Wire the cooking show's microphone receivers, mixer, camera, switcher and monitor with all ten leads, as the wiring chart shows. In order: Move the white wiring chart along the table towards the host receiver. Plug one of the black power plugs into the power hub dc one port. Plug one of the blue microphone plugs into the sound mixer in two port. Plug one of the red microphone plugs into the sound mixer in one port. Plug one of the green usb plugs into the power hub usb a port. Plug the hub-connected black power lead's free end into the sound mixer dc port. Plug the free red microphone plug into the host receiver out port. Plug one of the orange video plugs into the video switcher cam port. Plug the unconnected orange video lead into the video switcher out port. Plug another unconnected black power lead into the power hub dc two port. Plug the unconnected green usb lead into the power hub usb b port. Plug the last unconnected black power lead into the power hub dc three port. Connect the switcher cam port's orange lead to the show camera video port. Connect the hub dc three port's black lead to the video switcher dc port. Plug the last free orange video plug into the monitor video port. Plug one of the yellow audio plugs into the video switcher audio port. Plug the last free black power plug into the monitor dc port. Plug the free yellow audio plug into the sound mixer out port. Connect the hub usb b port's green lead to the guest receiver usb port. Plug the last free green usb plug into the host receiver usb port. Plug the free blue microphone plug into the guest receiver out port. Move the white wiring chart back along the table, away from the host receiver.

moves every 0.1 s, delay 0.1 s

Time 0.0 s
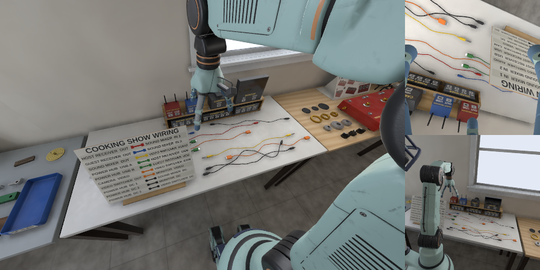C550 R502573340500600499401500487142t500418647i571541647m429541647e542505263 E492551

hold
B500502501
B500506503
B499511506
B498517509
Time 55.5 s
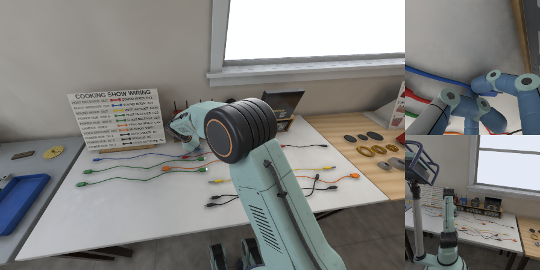C544 R492646369531592523575461553014t500528599i509502630m492503631e515539297 E492545

Rt500500502
Rt500500502
Ri494502498
hold
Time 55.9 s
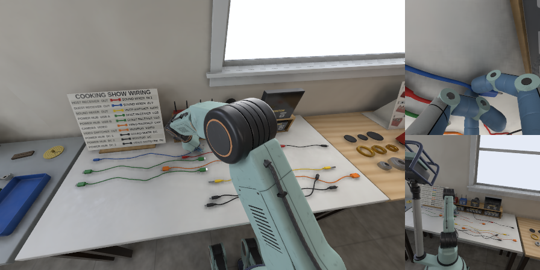C544 R492646370531592523575461553014t500528602i509502631m492503631e515539297 E492545

hold
R500490499499493500500
R500480499498486501500
R499476498497483502500
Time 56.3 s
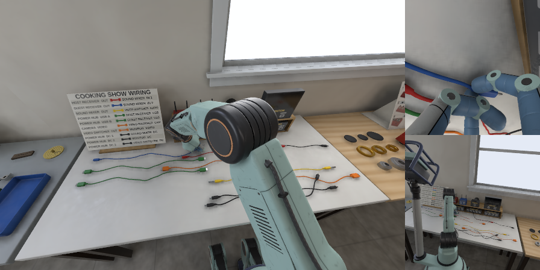C544 R492643369530592524571462559015t500528602i509503631m492503631e517535295 E492545

R497477497497482501500
R495479496498482501500
R494482495498482501500
R493486495499482501500
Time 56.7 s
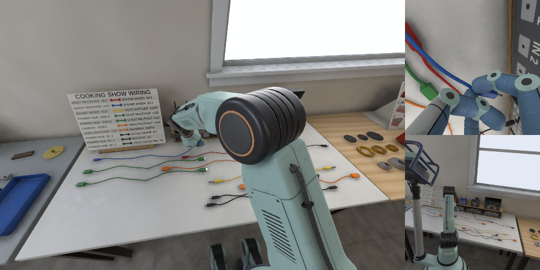C544 R490634368520594528553466577015t500528602i509503631m492503631e521528289 E492545

R492490495499482501500
R492495495500481501500
R492501495500481501500
R492507496501482500500
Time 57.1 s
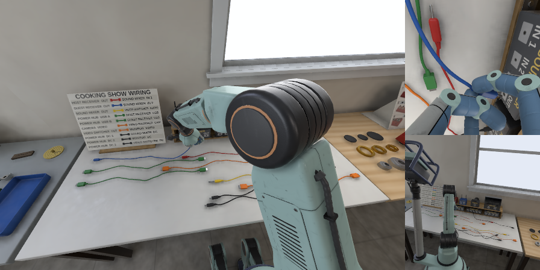C544 R487630366511594531530467590015t500528602i509503631m492503631e523525286 E492545

R493511498501482500500
R495513503502481500500
R498513509502482500500
R502512513502483500500
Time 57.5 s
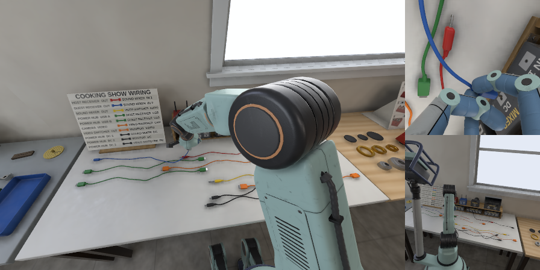C544 R484635366501594535503465594015t500528602i509503631m492503631e524526287 E492545

R503510515502486500500
R503506509502492500500
R501501503
R500499500
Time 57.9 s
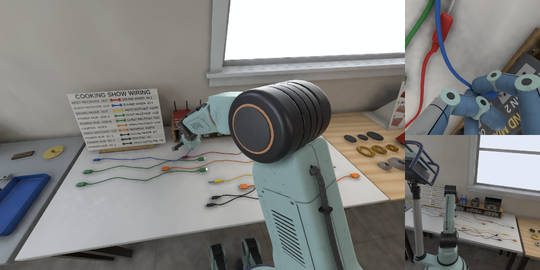C544 R485639371496593537488463592015t500528602i509503631m492503631e524527289 E492545

hold
R500500501
R500500503496497499500
R500500505493495499500
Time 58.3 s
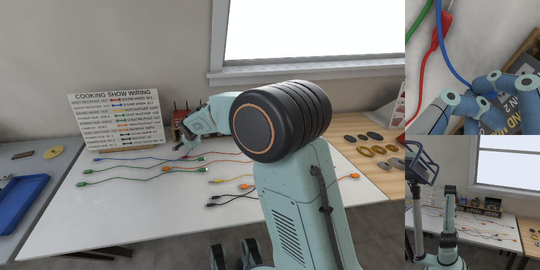C544 R484639372495594535486465592015t500528602i509503631m492503631e524528290 E492545

R501501507495496500500
R502502506
R502503505
R501502505
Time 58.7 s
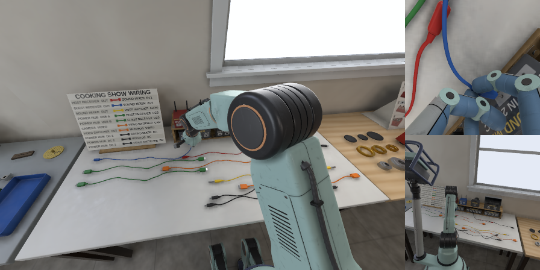C544 R485639374494595531483469593015t500528602i509503631m492503631e524530293 E492545

R500501504
R499500503
hold
R500500502
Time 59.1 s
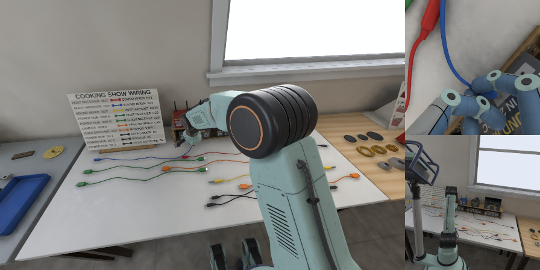C544 R485640375494595531483469593014t500528602i509503631m492502631e524531293 E492545

hold
hold
R499500503501501500500
R499500506502501500500
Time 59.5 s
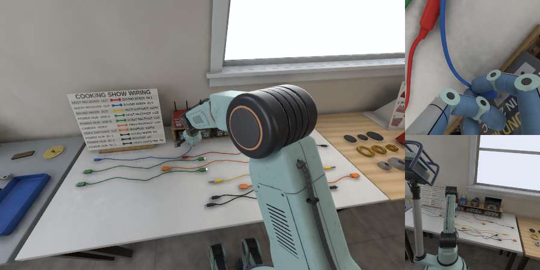C544 R485640376495595531483468593014t500528602i509502631m492502631e524531294 E492545

R498499508503501500500
R499499508
R499500508502501501500
R499500509503502501500t500500498
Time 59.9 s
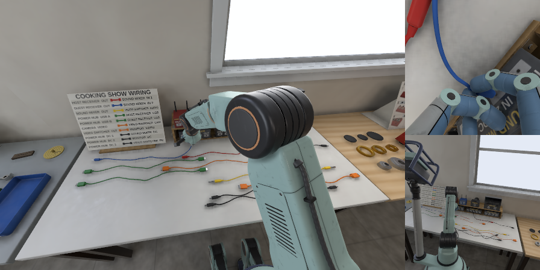C544 R485640378495594534485466593014t500528602i510499630m492499630e524531294 E492545

R499499510503502500500t500499497
R498499511503501500500i494507500m506504498
R498500511502501501500i496507501m506506499
R499501510502502501500
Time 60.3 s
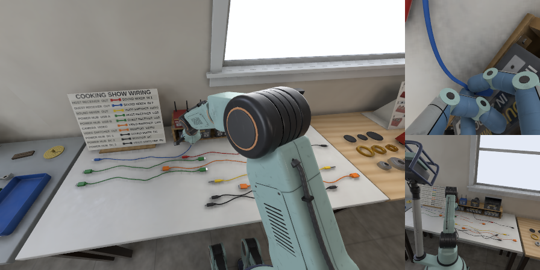C544 R484639381495593537487462592015t500527599i510496629m492496628e523532295 E492545

Rt500501501i495506501m505504499
hold
R500500503
R501501498
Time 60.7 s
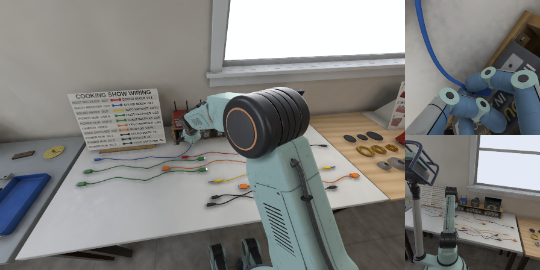C544 R484639381495592539488461591016t500528600i510495628m492494628e523532295 E492545

R501501495
R502501493t500499499
R501501495i495503499m506501497
Ri494499497
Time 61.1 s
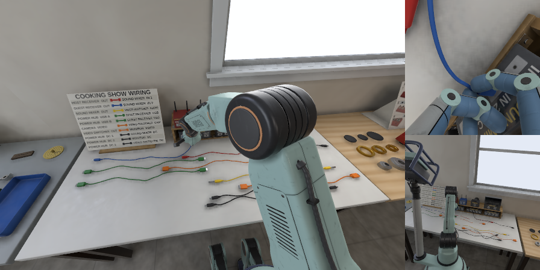C544 R485639378495592539488461591014t500527599i510502631m492501631e524530293 E492545

Ri494499497
R501500499i494500498m507499496
Rt500490514i500503501m498504502
R501500497t500464531i503506501m494507502
R501500496i504507501m494508501
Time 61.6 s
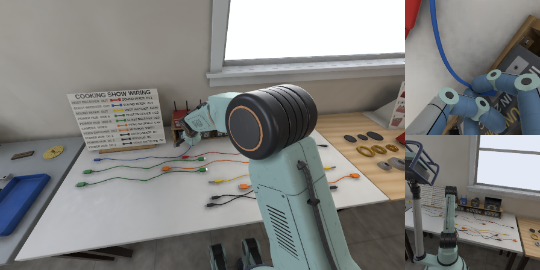C544 R485639378495592539488461591012t500522607i510503632m492503632e524530292 E492545

R501499496t500473518i503506501m495505501
R500497497500499500500t500484508i502503500m499501500
R500490495499494499500t500488506i500499500
R501483493498489498500t500491504m501498500
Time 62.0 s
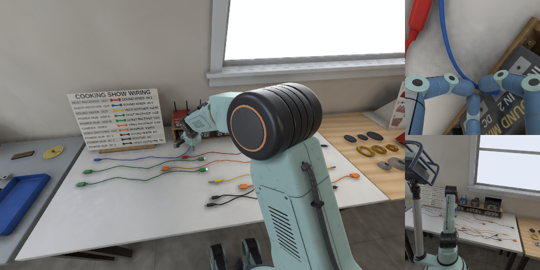C544 R485639376495592538486461591013t500488632i514510633m486509633e525528291 E492545

R503483490497485498500t500497501i499498500
R503486487496484498500t500502499
R503488486496483498500
R502489487497482498500
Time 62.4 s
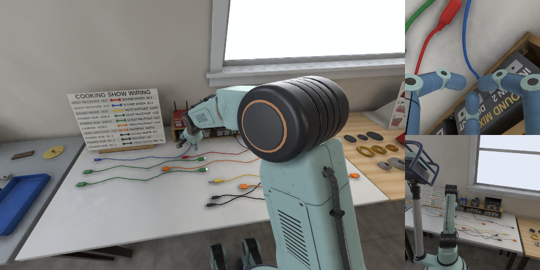C544 R486631371489594533465466587014t500484633i513508633m487507633e528524286 E492545

R500489489497482498500
R499488490497482498500
R498486492497482499500
R498485493498482500500
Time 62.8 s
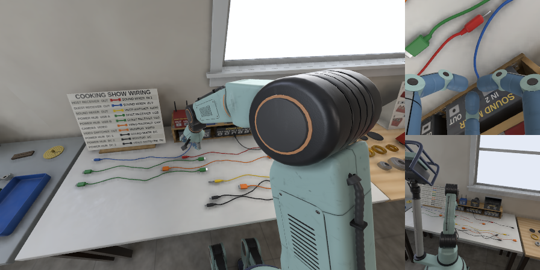C544 R486626366484595525441470575013t500485633i513507633m487507633e531521284 E492545

R498488493498482500500
R497492493498482500500
R497496494499481501500
R497500495499482501500
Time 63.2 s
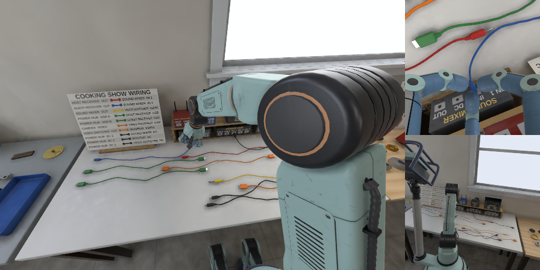C544 R484622363478596517423472557013t500485633i513507633m487507633e532520283 E492545

R498505495499482501500
R497509495500482502500
R497512495500482502500
R497514495500482502500
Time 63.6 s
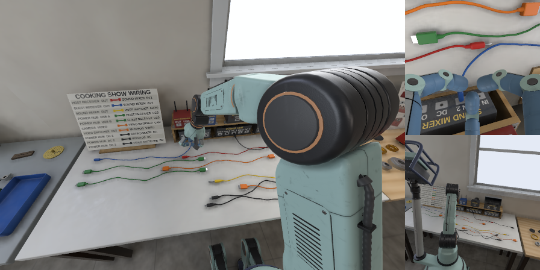C544 R483624360472595510411470534013t500485633i513507633m487507633e532522285 E492545

R497516495500482503500
R498518495500482504500
R498520496501482504500
R498521497502483504500
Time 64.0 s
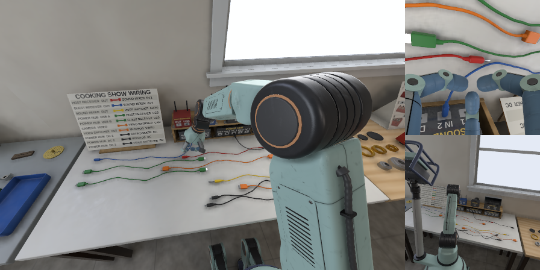C544 R481631358465594501407465509013t500485633i513507633m487507633e532525290 E492545

R499522498501485503500
R499520499501488503500
R500511500501493502500
R500503500
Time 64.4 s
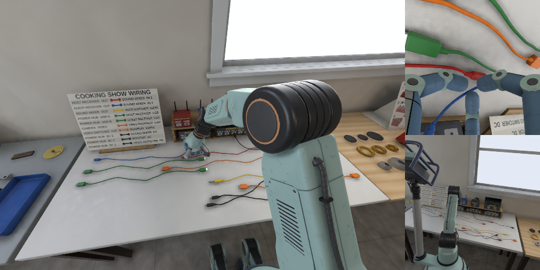C544 R481640357461592496409461489013t500485633i513507633m487507633e531530295 E492545

R500500500
hold
Rt500507503
Rt500509503
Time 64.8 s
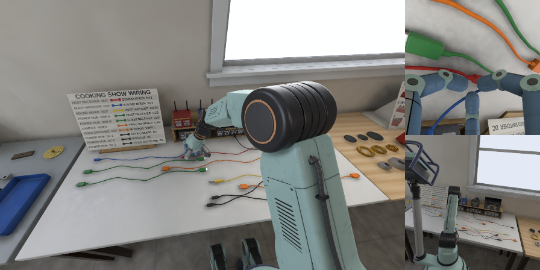C544 R481640357461592496409461488012t500486634i513507633m487507633e531530295 E492545

Rt500515494
Rt500517490
Rt500517489
Rt500515488
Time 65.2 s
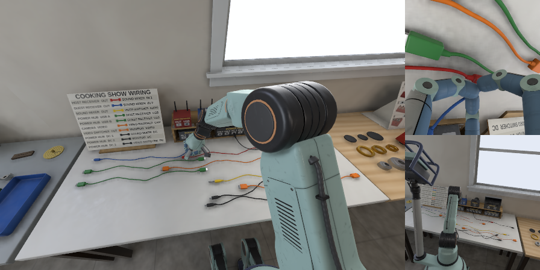C544 R481640357461592496409461488007t500505627i513508633m487507633e531530295 E492545

Rt500514487
Rt500513486
Rt500512485
Rt500510486
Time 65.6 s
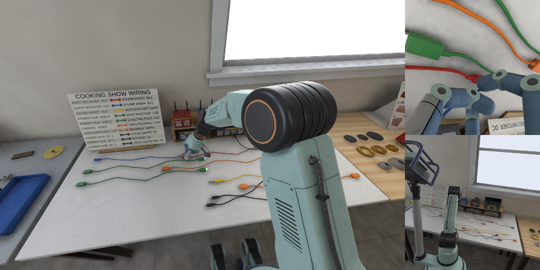C544 R481640357461592496409461488018t500522611i513508633m487507633e531530295 E492545

hold
hold
R500501500
R501502500
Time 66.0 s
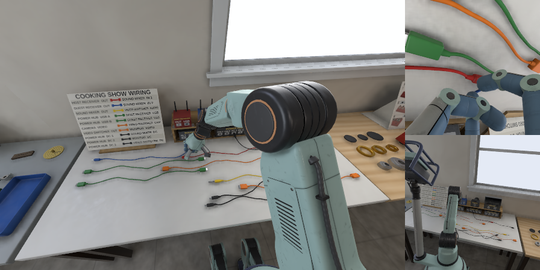C544 R481640357461592496409461488022t500528601i513508633m487507633e531530295 E492545

R502504501
R503505501t500500501
R503504500
R502504500t500499498
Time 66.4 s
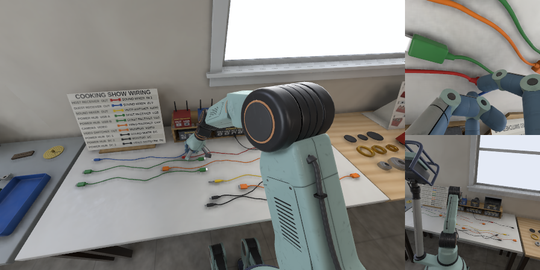C544 R482642357461592496409461488022t500528602i513508633m487507633e531530296 E492545

R502505500499500500500
R501506500
R500506500
R500505500
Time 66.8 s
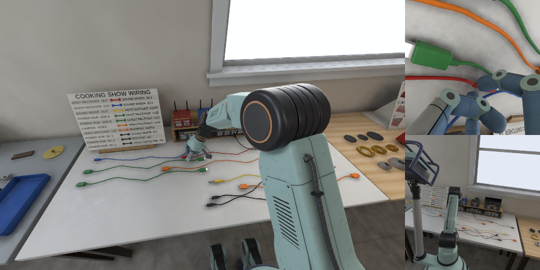C544 R482645357461592495409461489022t500527599i513508633m487507633e531532297 E492545

R500505500t500500501
R500506501
R500506500t500501502
R500500500
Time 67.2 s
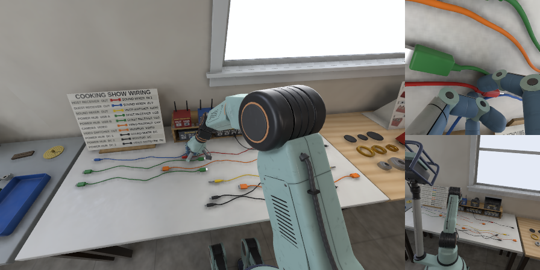C544 R482646357461592495409461489022t500528601i513508632m488507632e530533298 E492545

hold
Rt500499498
hold
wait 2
R496499499
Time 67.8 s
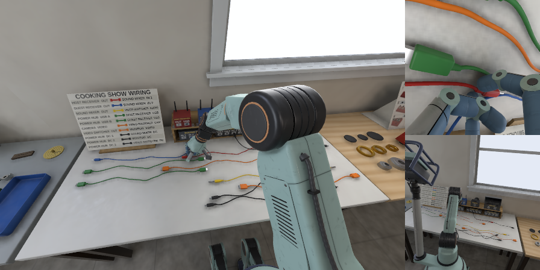C544 R482646357461592495409461489021t500527599i513508633m487507633e530532298 E492545

R492499499
R494499499t500501501
Rt500501502
Rt500501502
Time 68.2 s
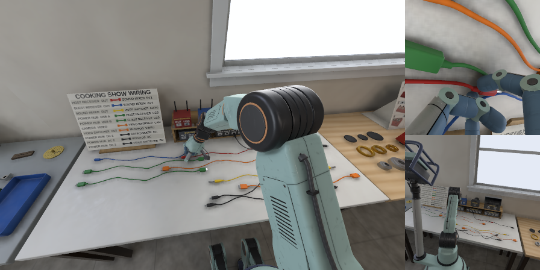C544 R480646357461592495409461489022t500528600i513507633m487507633e530532297 E492545

hold
Rt500499498
Ri494496501m506497501
Ri491495496m509495496
Ri491495494m510495494
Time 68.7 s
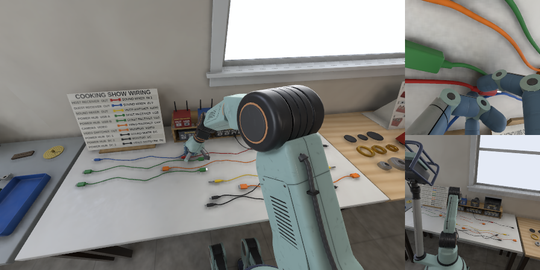C544 R480646357461592495409461489018t500527599i511506634m489506634e530532297 E492545

Ri489495491m511495491
Ri489496491m511497491
Rt500501501i488498491m512498491
Rt500501502m513500491
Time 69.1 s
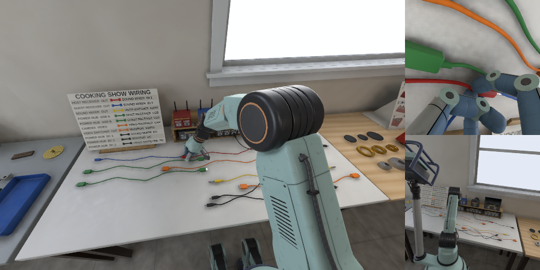C544 R480646357461592495409461489013t500527599i509502631m492502631e530532297 E492545

Rt500501502i488500492
hold
Rt500500498
hold
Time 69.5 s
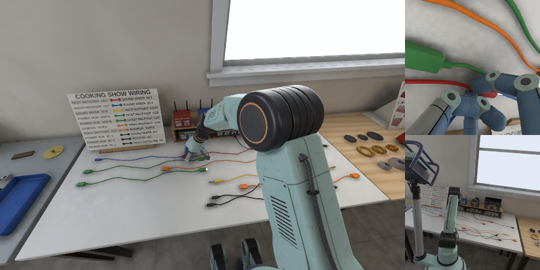C544 R480646357461592495409461489014t500528600i508502630m492502630e530532297 E492545

hold
R500493500499507498500
R500485499499514496500
R499482499499517496500
R498484500498517496500
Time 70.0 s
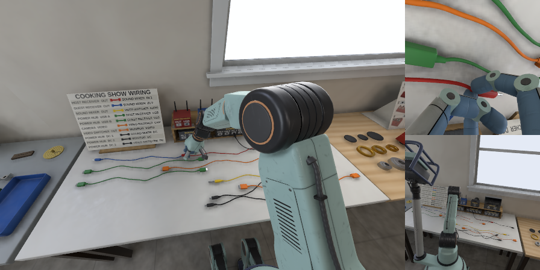C544 R480641357465594500407465505014t500528599i508502630m492502630e530529293 E492545

R497486501498517497500
R497486501499517497500
R497486501500517497500
R496488502500517497500
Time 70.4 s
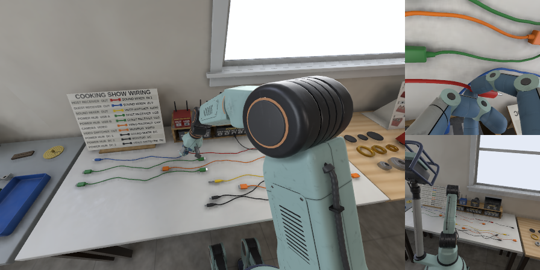C544 R479635357470595507410469530014t500528599i508502630m492502630e529525289 E492545

R496490503500517498500
R495491504500517498500
R495492504500518498500
R494495504501518499500
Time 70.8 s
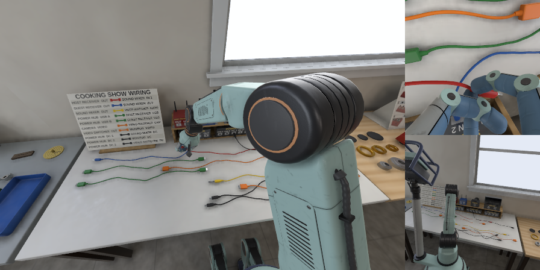C544 R477631359476596514420473553014t500528599i508502630m492502630e528523286 E492545

R494498503501517499500
R495500503501517499500
R494502504501517500500
R494505504502517501500
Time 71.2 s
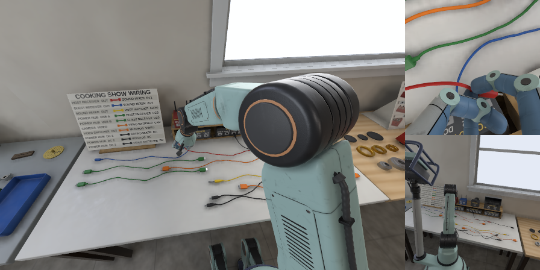C544 R475630361482596521436472571014t500528599i508502630m492502630e526524286 E492545

R495508505502518501500
R495509506502518500500
R496509507503517501500
R497508508503517501500
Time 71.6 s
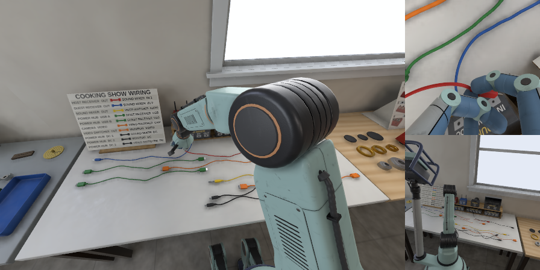C544 R473634364487595528457469585014t500528599i508502630m492502630e523526287 E492545

R499508510503517502500
R500509512503517502500
R501508513503516502500
R501507512503514502500
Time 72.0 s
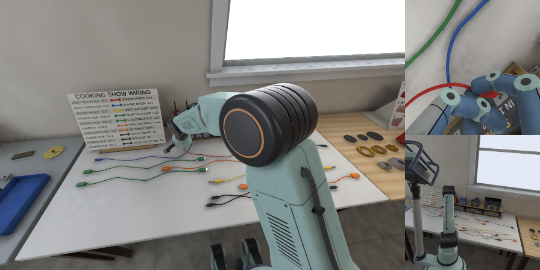C544 R473638369493594535480465591014t500528599i508502630m492502630e520529290 E492545

R501503508503509501500
R500501503
hold
R500500500500500500500
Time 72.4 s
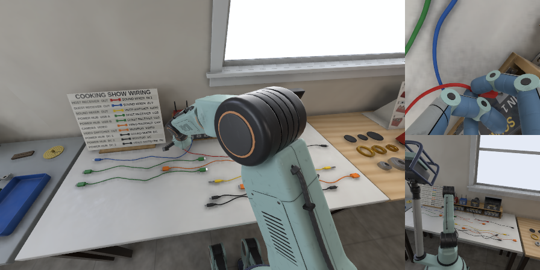C544 R473639371495593537488462592014t500528599i508502630m492502630e519530290 E492545

hold
R500499501497502500500
R500500501495503499500
R501502503
R502502505499500500500
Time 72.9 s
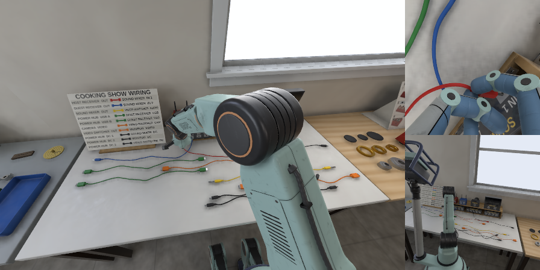C544 R473639371497594533490466594014t500528599i508502630m492502630e518532292 E492545

R502502505
R502502505
R500501504
R499500503
